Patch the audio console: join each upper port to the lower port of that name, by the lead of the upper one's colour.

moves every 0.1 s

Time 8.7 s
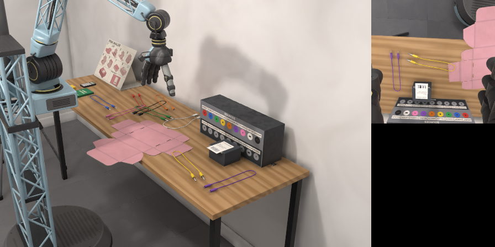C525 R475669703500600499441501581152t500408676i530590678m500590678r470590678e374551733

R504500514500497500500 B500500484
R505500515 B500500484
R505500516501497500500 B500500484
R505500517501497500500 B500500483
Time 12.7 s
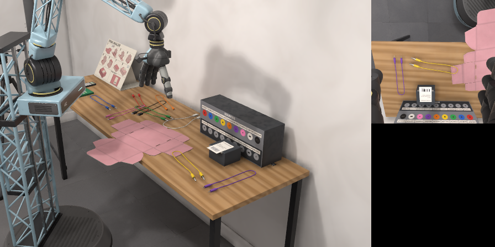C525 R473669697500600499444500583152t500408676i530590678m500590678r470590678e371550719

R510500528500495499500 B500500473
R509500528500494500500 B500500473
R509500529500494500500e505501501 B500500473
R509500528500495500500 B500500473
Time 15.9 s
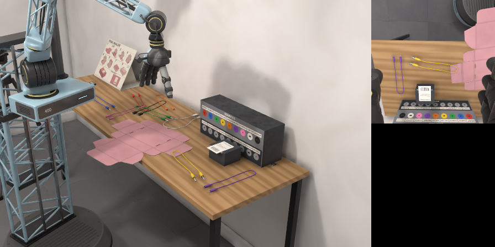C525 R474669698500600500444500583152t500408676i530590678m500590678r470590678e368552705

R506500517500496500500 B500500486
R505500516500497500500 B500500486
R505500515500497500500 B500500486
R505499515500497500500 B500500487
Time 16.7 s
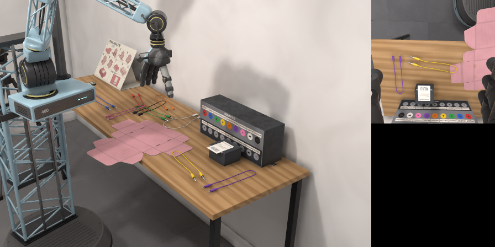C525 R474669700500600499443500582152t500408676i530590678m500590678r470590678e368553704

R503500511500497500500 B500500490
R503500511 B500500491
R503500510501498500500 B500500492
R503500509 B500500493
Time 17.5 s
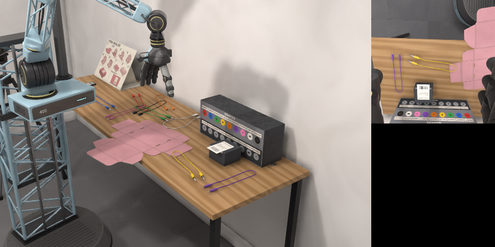C525 R474669701500600499442501581152t500408676i530590678m500590678r470590678e368553703

R502501505 B500500497
R501500505500499500500 B500500497
R501499504 B500500497
R501500503
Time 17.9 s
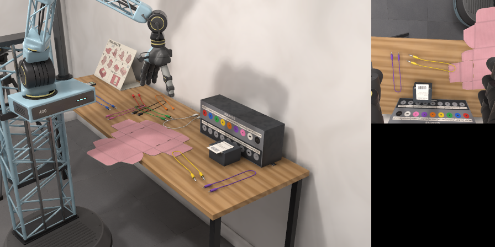C525 R474669701500600500441500581152t500408676i530590678m500590678r470590678e368553703

R502500507500499500500
R504500517500497500500
R503499517500497500500 B502500500
R500500511 B504500500
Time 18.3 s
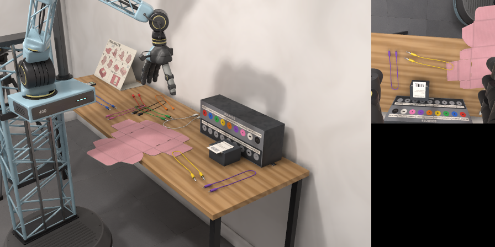C525 R476669706500600499439500579152t500408676i530590678m500590678r470590678e370553703

R496501504 B506500500
R494500504 B507500500
R493499506 B509500500
R493500507 B511500500
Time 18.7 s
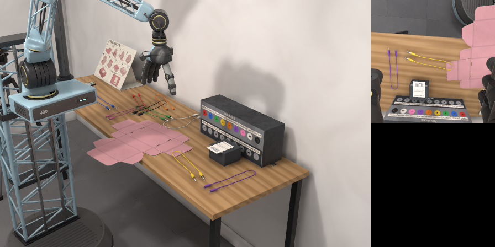C525 R476669706500600500439500579152t500408676i530590678m500590678r470590678e370552703

R492501508 B512500500
R491500509 B513500500
R489499511 B514500500
R489499511 B515500500
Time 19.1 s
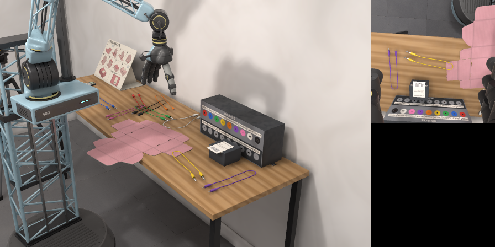C525 R476669706500600499439500579152t500408676i530590678m500590678r470590678e371550702

R489500510 B516500500
R488500511 B517500500
R487500512 B518500500
R488500512 B518500500
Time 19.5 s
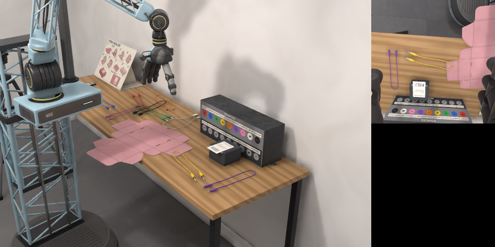C525 R476669706500600499439500579152t500408676i530590678m500590678r470590678e372548702

R488500512 B517500500
R488500512 B517500500
R487500512 B517500500
R488499511 B517500500
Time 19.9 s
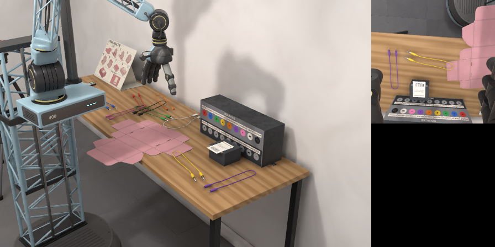C525 R476669706500600499439501579152t500408676i530590678m500590678r470590678e373546702

R489500510 B516500500
R490499511 B515500500
R490500510 B513500500
R491500509 B512500500
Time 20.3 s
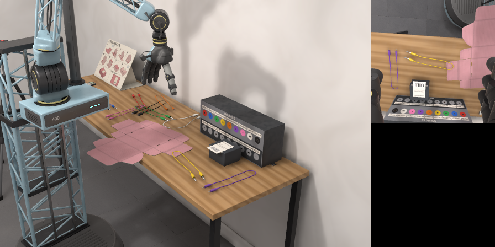C525 R476669706500600499439500579152t500408676i530590678m500590678r470590678e374545703

R492500508 B511500500
R493500506 B510500500
R494500505 B509500499
R495499505 B507500500
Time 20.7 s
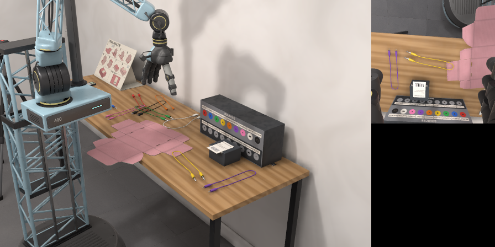C525 R476669706500600500439500579152t500408676i530590678m500590678r470590678e375544703

R496500504 B505500500
B503500500
hold
R499499500
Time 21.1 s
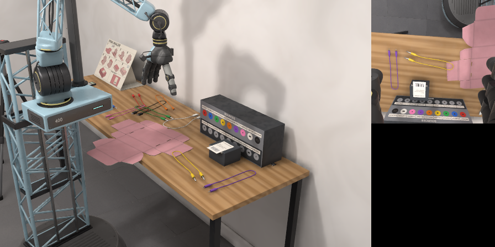C525 R476669706500600500439500579152t500408676i530590678m500590678r470590678e375543703

B500500502
B500500503
R500500499 B500500505
R500500497500501500500 B500500505
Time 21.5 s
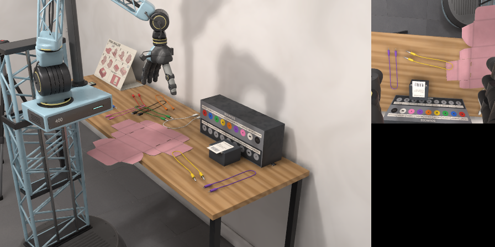C525 R476669707500600500439500579152t500408676i530590678m500590678r470590678e375543704

R499500497 B500500507
R499500495500501500500 B500500508
R499500494500501500500 B500500510
R499500493500502500500 B500500510
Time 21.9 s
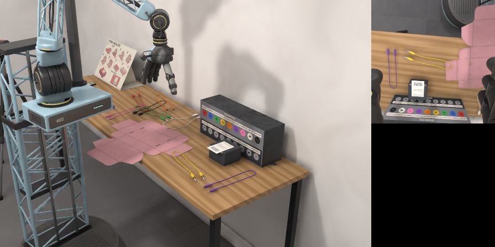C525 R476669708500600500438500579152t500408676i530590678m500590678r470590678e375543704

R498500492 B500500511
R498500490500502500500 B500500512
R498500490500502500500 B500500514
R498500489500502500500 B500500515
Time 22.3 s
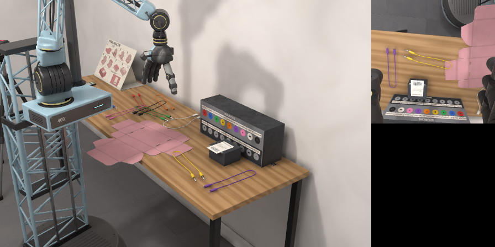C525 R476669709500600500438500578152t500408676i530590678m500590678r470590678e375543705

R498500489500503500500 B500500516
R497500487500503500500 B500500517
R497500485500503500500 B500500518
R497500484500503500500 B500500519
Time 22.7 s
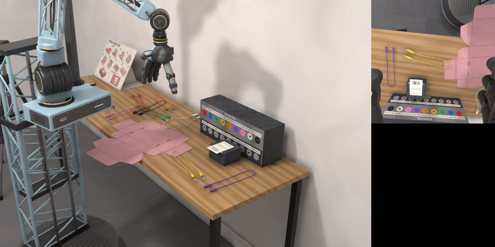C525 R477669710500600500437500578152t500408676i530590678m500590678r470590678e375543707

R498500484500504500500 B500500520
R497500483499504500500 B500500520
R497499482499504500500 B500500521
R497499481500504500500 B500500522
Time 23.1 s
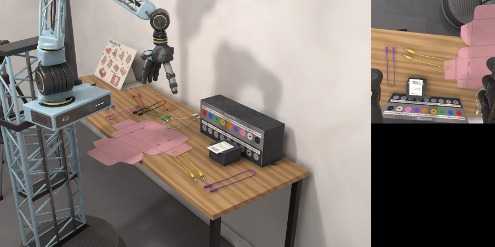C525 R477669710500600500437500578152t500408676i530590678m500590678r470590678e376543709

R497500481500504500500 B500500523
R497500480500504500500 B500500523
R496500480500504500500 B500500524
R496500479500505500500 B500500524
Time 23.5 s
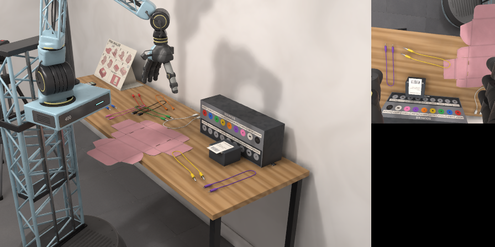C525 R477669711500600500436500577152t500408676i530590678m500590678r470590678e376543711

R497500478499505500500 B500500525
R497500477499505500500 B500500525
R497500477500505500500 B500500526
R496500477500505500500 B500500526
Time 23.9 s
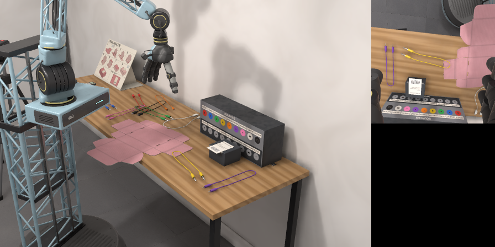C525 R477669711500600500436500577152t500408676i530590678m500590678r470590678e376543712

R496499477500505500500 B500500526
R496499477500505500500 B500500526
R496500476500505500500 B500500527
R497500475499505500500 B500500527
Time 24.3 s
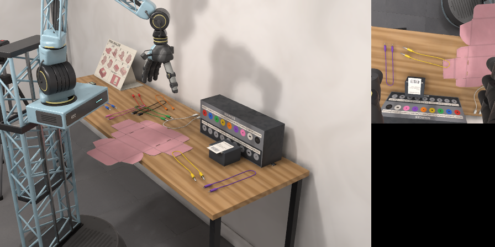C525 R477669711500600500436500577152t500408676i530590678m500590678r470590678e376543714

R497500476499505500500 B500500527
R496500476500506500500 B500500526
R496500475500506500500 B500500526
R496500475500505500500 B500500526
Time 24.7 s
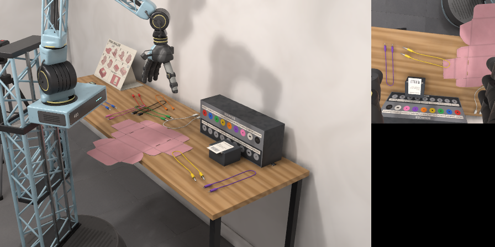C525 R477669711500600500436500577152t500408676i530590678m500590678r470590678e376542716

R496500476499505500500 B500500526
R496500476499505500500 B500500526
R497499476500505500500 B500500525
R497500477500505500500 B500500525
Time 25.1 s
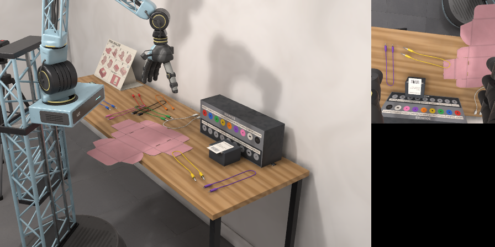C525 R477669711500600500436500577152t500408676i530590678m500590678r470590678e376542718

R496500477500505500500 B500500524
R496500477499505500500 B500500524
R496499477499505500500 B500500523
R497500478500505500500 B500500523
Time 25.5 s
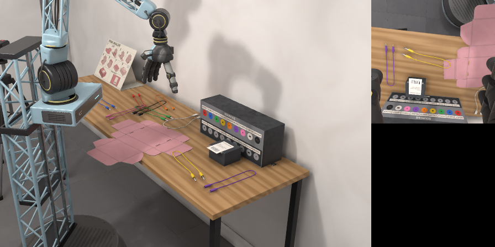C525 R477669711500600500436500577152t500408676i530590678m500590678r470590678e376542719

R497500479500505500500 B500500522
R497500479500505500500 B500500521
R497500479500505500500 B500500520
R497500480500504500500 B500500519
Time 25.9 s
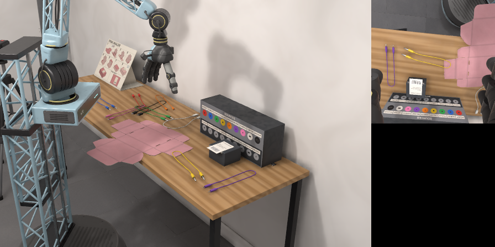C525 R477669710500600500437500578152t500408676i530590678m500590678r470590678e376542720

R497500482499504500500 B500500518
R497500482499504500500 B500500518
R497500483500504500500 B500500517
R497500484500503500500 B500500516
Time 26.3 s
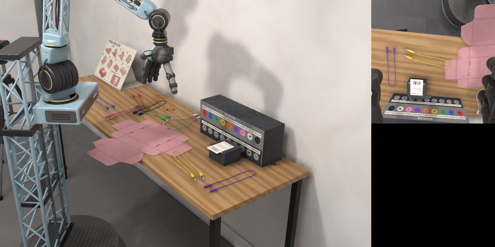C525 R477669709500600500437500578152t500408676i530590678m500590678r470590678e376542721

R497499484500503500500 B500500514
R498499485500503500500 B500500513
R498500486500503500500 B500500512
R498501488500503500500 B500500511
